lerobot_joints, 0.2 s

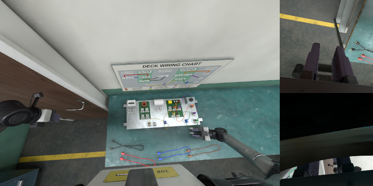R joints -24 62 -32 74 145 -60 36, 160 -439 22, 10 85 -52, -99 12 0, 28. L joints 57 97 -75 132 81 -74 36, 300 450 337, 0 0 -100, 0 -100 0, 24. Torso joints 608. Base. Head -4 69. Camera 216 -4 851, 36 -2 -93, -6 -100 0
{"right_j1.pos": -23.7, "right_j2.pos": 61.7, "right_j3.pos": -32.3, "right_j4.pos": 73.9, "right_j5.pos": 144.6, "right_j6.pos": -59.8, "right_j7.pos": 35.9, "right_grip.pos": 30, "left_j1.pos": 57.3, "left_j2.pos": 97.3, "left_j3.pos": -75.0, "left_j4.pos": 131.8, "left_j5.pos": 81.1, "left_j6.pos": -74.3, "left_j7.pos": 36.4, "left_grip.pos": 26, "t1.pos": 608.2, "forward.pos": 0.0, "left.pos": 0.0, "turn_left.pos": 0.0, "pan.pos": -3.6, "tilt.pos": 68.8}

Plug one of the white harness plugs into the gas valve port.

{"right_j1.pos": -23.4, "right_j2.pos": 61.4, "right_j3.pos": -32.5, "right_j4.pos": 73.6, "right_j5.pos": 144.2, "right_j6.pos": -59.5, "right_j7.pos": 35.9, "right_grip.pos": 0, "left_j1.pos": 57.4, "left_j2.pos": 97.4, "left_j3.pos": -74.9, "left_j4.pos": 131.8, "left_j5.pos": 81.2, "left_j6.pos": -74.3, "left_j7.pos": 36.3, "left_grip.pos": 26, "t1.pos": 607.7, "forward.pos": 0.0, "left.pos": -0.1, "turn_left.pos": 0.0, "pan.pos": -3.6, "tilt.pos": 68.8}
